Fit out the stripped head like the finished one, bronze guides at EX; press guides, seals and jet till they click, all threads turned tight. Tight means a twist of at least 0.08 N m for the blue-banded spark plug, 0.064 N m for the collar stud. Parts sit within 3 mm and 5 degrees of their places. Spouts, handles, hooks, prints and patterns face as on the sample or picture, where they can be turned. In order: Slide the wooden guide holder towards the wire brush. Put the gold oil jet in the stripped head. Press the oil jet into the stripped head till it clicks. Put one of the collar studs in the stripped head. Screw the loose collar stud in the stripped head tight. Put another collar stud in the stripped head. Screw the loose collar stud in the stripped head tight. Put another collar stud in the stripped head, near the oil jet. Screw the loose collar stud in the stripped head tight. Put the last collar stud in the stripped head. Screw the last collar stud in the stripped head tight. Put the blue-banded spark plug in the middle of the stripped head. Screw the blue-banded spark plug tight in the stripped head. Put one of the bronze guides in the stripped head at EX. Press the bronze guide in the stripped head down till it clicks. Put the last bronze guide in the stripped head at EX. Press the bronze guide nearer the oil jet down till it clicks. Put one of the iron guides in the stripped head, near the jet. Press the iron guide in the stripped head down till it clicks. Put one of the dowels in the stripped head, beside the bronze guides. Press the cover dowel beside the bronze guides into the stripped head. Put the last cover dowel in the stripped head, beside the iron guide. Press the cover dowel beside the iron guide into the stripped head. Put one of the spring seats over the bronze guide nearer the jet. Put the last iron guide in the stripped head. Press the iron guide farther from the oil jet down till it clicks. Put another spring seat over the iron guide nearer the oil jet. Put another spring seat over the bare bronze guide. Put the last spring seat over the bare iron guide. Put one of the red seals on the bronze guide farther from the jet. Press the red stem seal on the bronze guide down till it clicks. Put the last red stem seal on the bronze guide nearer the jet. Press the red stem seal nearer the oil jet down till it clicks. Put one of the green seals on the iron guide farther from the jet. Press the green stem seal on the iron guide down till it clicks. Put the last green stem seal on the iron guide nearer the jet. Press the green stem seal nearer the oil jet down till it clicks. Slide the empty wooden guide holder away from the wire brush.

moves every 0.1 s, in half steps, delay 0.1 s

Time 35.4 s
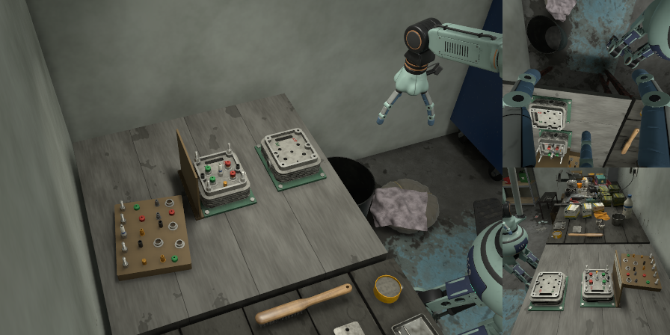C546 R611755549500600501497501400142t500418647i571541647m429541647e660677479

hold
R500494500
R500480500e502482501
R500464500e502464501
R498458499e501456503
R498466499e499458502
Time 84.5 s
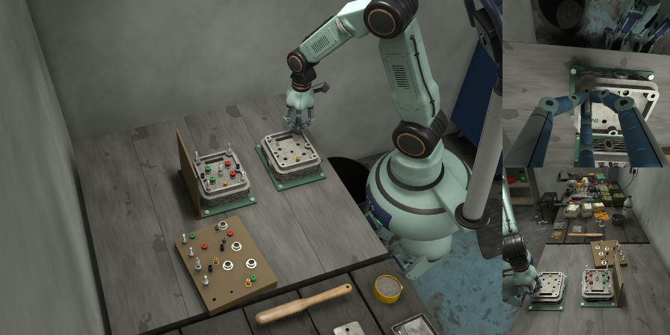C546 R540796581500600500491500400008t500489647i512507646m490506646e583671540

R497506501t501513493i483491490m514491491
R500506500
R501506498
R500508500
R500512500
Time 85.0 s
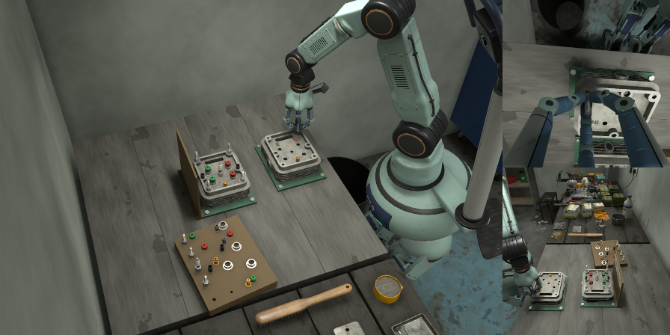C546 R539797581502600500491500400008t500489646i512507646m490506646e582672540

R500514500
hold
hold
R501504498
R501496498
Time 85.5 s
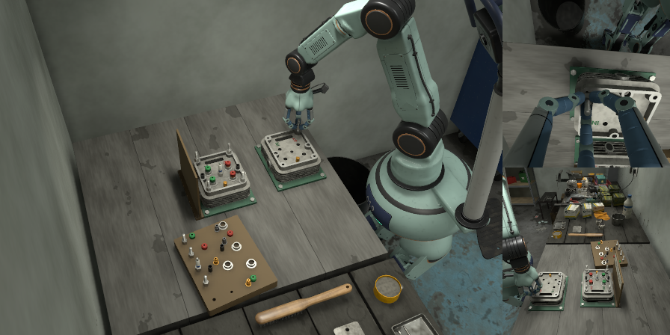C546 R539797581502600500491500400008t500489646i512507646m490506645e582672541

R500496500i484491490m516491491
hold
hold
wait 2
R502500501
hold
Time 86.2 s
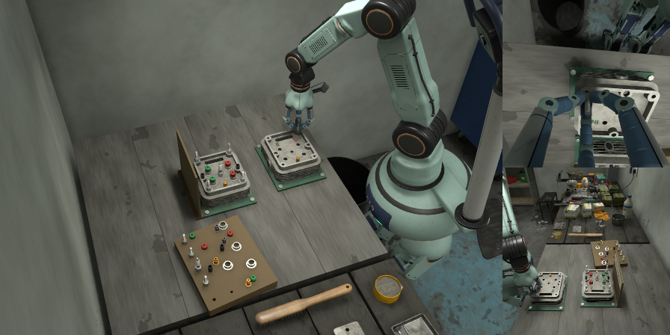C546 R539797581502600500491500400008t500489646i511507646m489506646e582672540

R502502501
R500504500
R500506500
R500506500
R500506500
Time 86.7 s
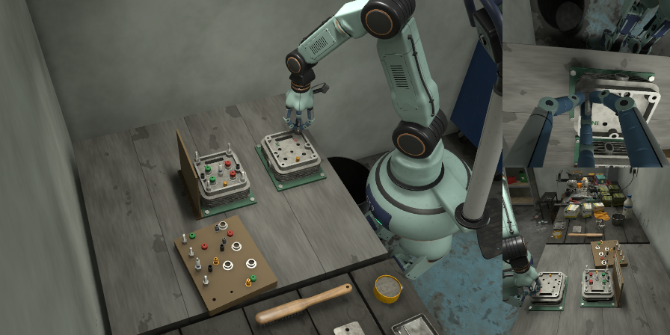C546 R540797581502600500491500400008t500489646i512507646m489506646e582672541

R500504500
hold
hold
R501502498499512502500
R501502498500530504500
R501502498501562503500
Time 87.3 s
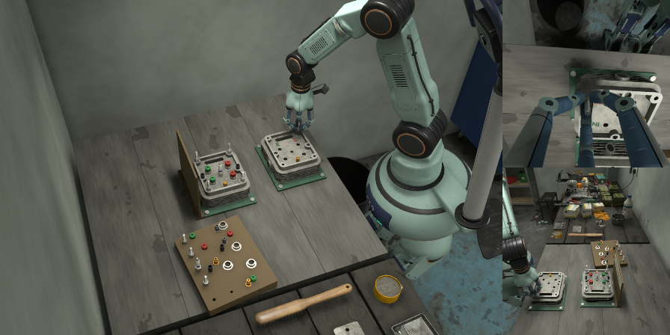C546 R540798581501600500488500401008t500489646i512507646m490506646e582672541

R501502498500590500500
R501502498501604498500
R498502499501604498500
R498502499500606500500
R498502499500606500500
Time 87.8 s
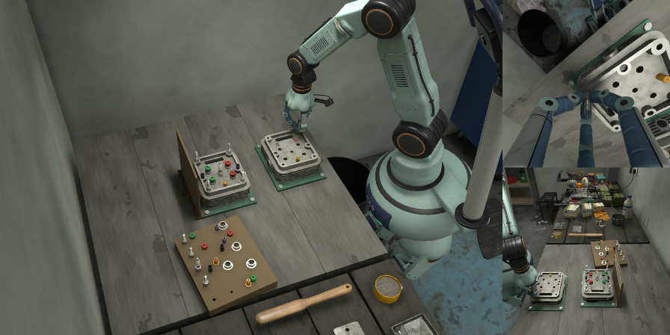C546 R540798581501600500421501439008t500489646i512506646m490506646e582672541

R498502499500604500500
R498502499500606500500
R498502499500606500500
R498502499500606500500
R498502499500604500500
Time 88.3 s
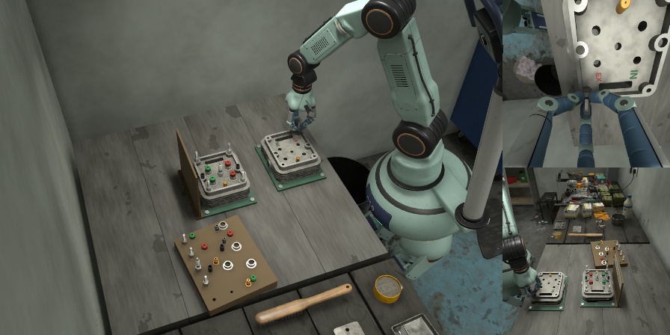C546 R540798581500600500406500534008t500488647i512506646m490505646e582672541

R497502501501606498500i485492491m516491490
R497502501501606498500
R497502501502606501500
R497502501502604501500
R497502501500606500500
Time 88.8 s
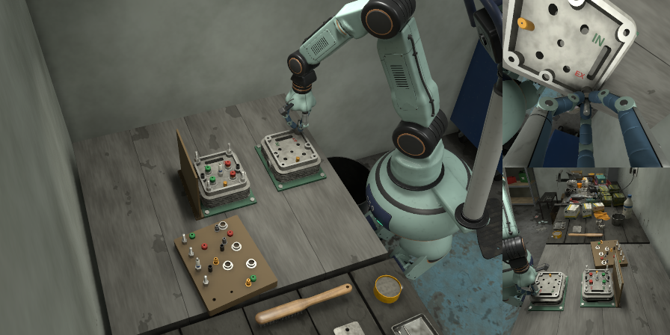C546 R540798581500600500477500597008t500488647i512506646m489505646e582672541

R497502501500606500500
R497502503500604500500
R499502504501606498500
R499502502501606498500
R499502502503606499500
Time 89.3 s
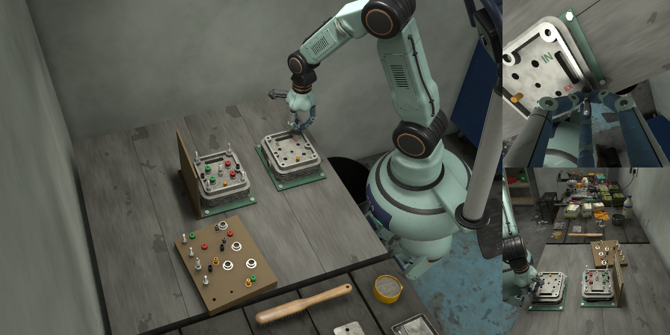C546 R540798581500600499569500572008t500488647i511506646m489505646e582672541

R499500502502604501500
R499500502500606500500
R499502502500602500500t500510495i489494494m513493492
R499502502501584498500t500503499i496498499m504498498
R501500503501562498500t500499500i501500500m499500500
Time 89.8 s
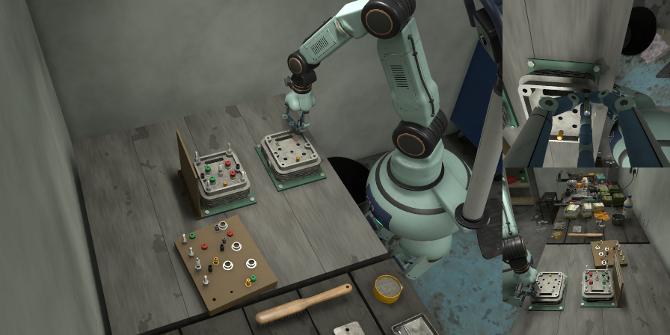C546 R540798581500600500598500482008t500489646i512507646m489506646e582672541

R501502503500532500500t500497500i503501500m497501500
R502502501500510500500t500495500i504502500m496502500
Rt500491500i507504500m494504500
Rt500493500i504503500
Rt500496500m497502500
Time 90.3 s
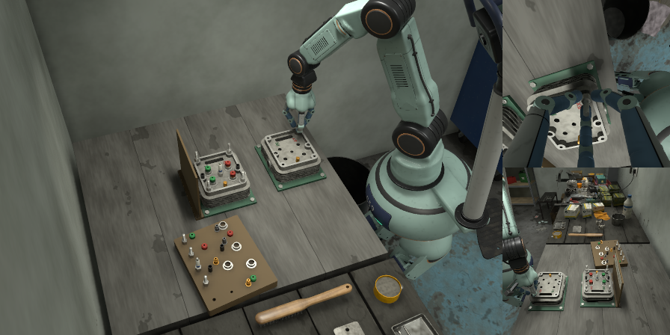C546 R540798581500600500589500454019t500483647i516509646m485508646e582672541

R498500499500494500500
R500500500500458500500t500501500
R500502500500418500500
R500502500499402502500
R500500500499398502500
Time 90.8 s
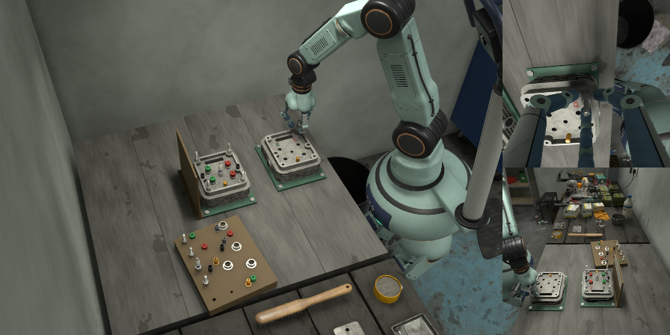C546 R540798581500600500599500484025t500480647i518510646m482510646e582672541

R500500500500400500500
R500500500500400500500
R500500500499398502500
R500500500499398502500
R500500500500400500500
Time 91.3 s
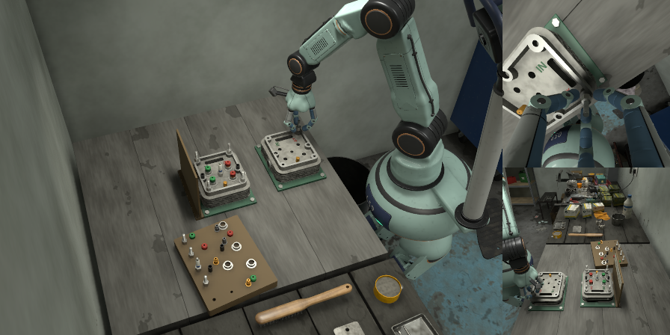C546 R540799581500600500569500572025t500480647i518510646m482510646e582672541

R500500500500398500500
R500500500500398500500
R500500500500398500500
R500500500498398499500
R500500500498400499500
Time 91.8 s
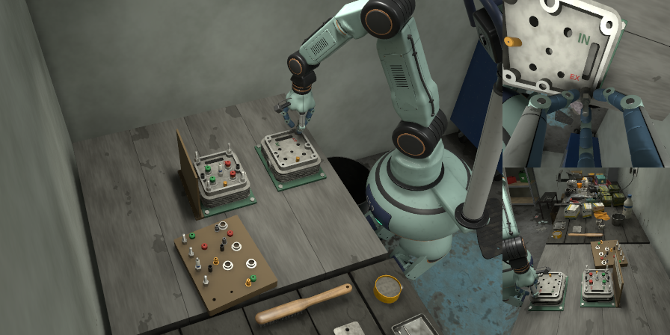C546 R540799581500600500480500598025t500480647i518510646m482510646e582672541

R500500500499400502500
R500500500499398502500
R500500500500398500500
R500500500500400500500
R500500500500398500500
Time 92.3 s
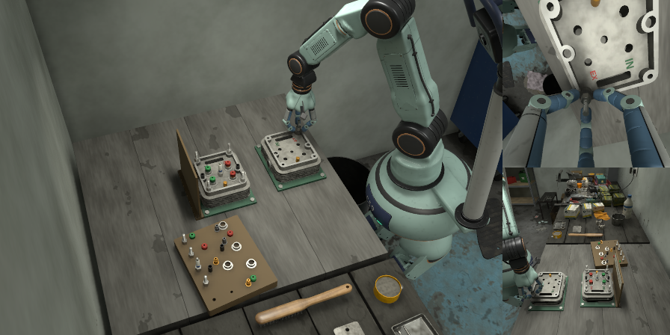C546 R540798581500600500408500539025t500480647i518510646m482510646e582672541

R500500500500398500500
R500500500500398500500
R500500500499398502500
R500500500497400501500
R500500500500400500500
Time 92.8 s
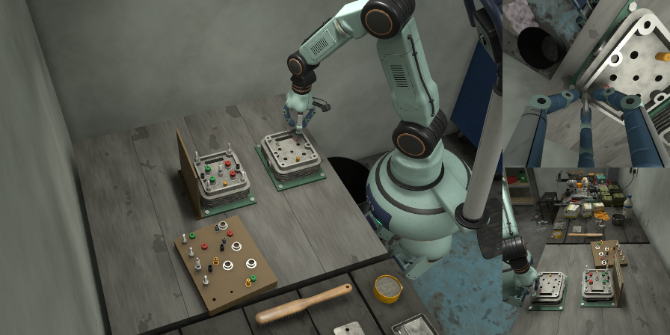C546 R540799581500600500416500446025t500480647i518510646m482510646e582672541

R500500500500400500500
R500500500500400500500t500505500i496498500m504498500
R500500500500418500500
R500500500500440500500t500505500m504498500
R500500500500468500500t500505500i496498500m504498500
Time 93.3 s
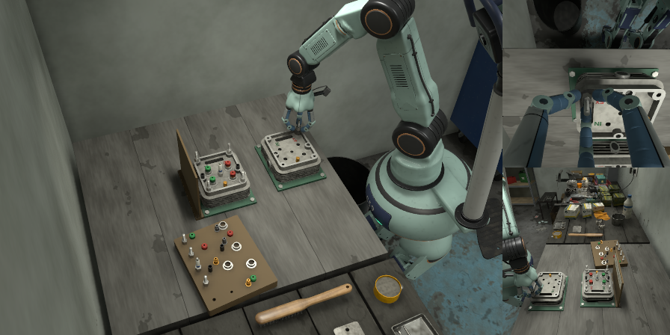C546 R540798581500600500490500401019t500483647i516509646m484509646e582672541

R500500500500490500500t500505500i496498500m504498500
Rt500505500i496498500m504498500
Rt500500499i498499500m504498500
R500500500500508500500t500504498i497498498m503498498
R500502500500542500500t500509496i491494495m509495495
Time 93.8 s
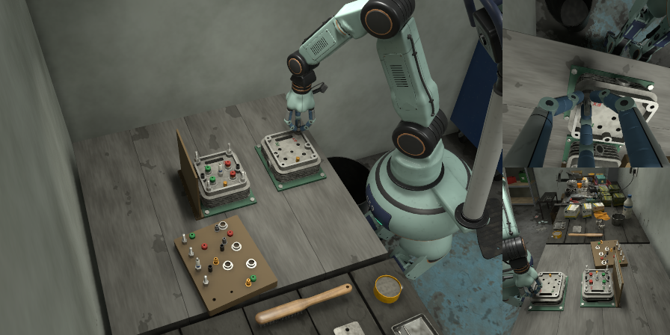C546 R540798581500600500504500400011t500487648i512508647m488507647e582672541

R500502500500580500500t500514493i486491491m513492491
R500500500500598500500t500511494i487493493m511493493
R500500500500602500500t500512494i486492492m512492492
R500500500501602498500t500513493i485491491m514491491
R498500499501602498500t500514493i484491490
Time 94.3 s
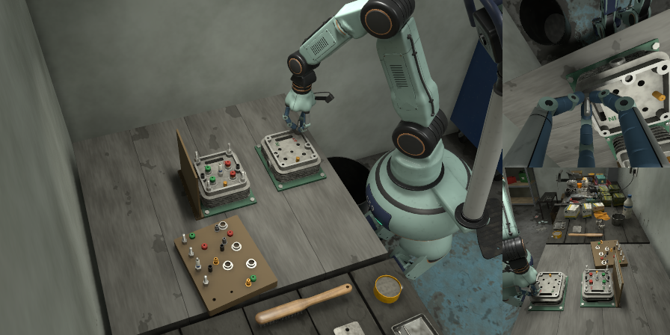C546 R540799581500600500439500421009t500488647i512507646m490506646e582672541

R498500499500602500500
R498500499500602500500
R498500499500600500500
R498500499501600498500
R498500499501602498500
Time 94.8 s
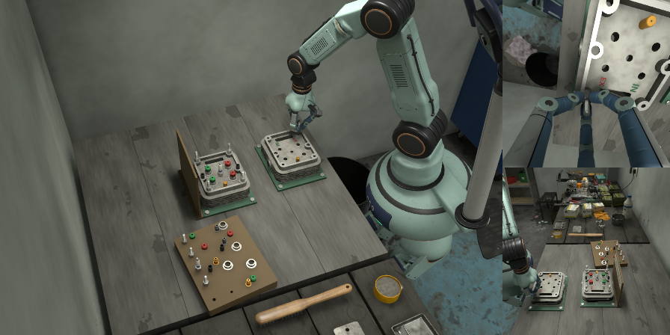C546 R540799581500600500400500505009t500488647i511506646m489506646e582672541

R498500499502602501500
R497500501502602501500
R497500501500602500500
R497500501500600500500
R497500501500602500500
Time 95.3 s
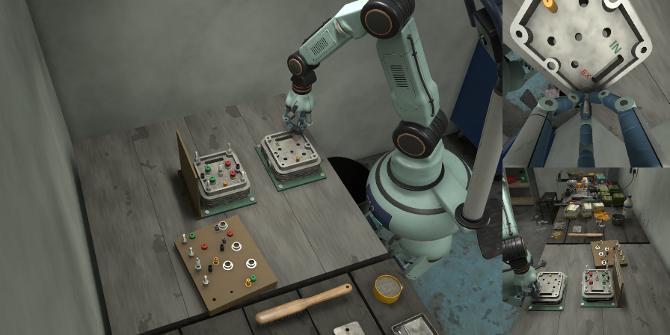C546 R540799581500600500448500585009t500488647i511507646m489506646e582672541

R497500501502602501500
R497500501503602499500
R497500501501602498500
R499500502500600500500
R499500502502600501500
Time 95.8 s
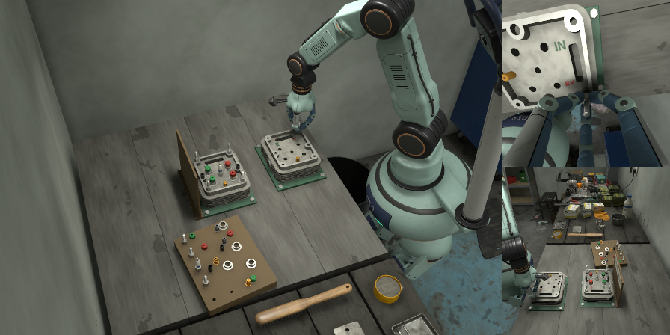C546 R540799581501600500541500591008t500489647i511507646m489506646e582672541

R499500502502602501500
R499500502500600500500
R499500502500602500500
R499500502501602498500
R499500502501598498500t500510495i489492494m512493493
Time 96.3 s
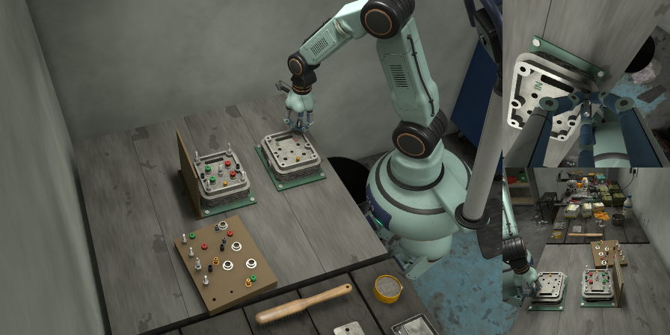C546 R540799581499600500598501519009t500489647i511507646m489506646e582672541

R500500500500582500500t500503498i496497498m504497498
R502500501500560500500t500499500i501500500m499500500
R502500501500534500500t500497500i502501500m497501500
Rt500495500i504503500m496502500
R500500500t500492500i507504500m494504500
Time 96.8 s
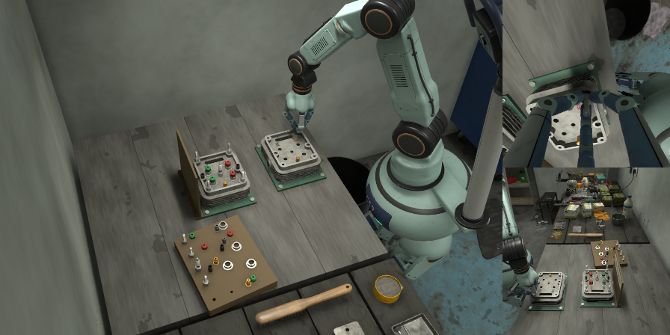C546 R540799581499600500589500454012t500486647i512508646m487507646e582672541

Ri505502500m495503500
Rt500497500i503501500m497502500
R500500500500490500500
R500500500500452500500
R500500500500416500500
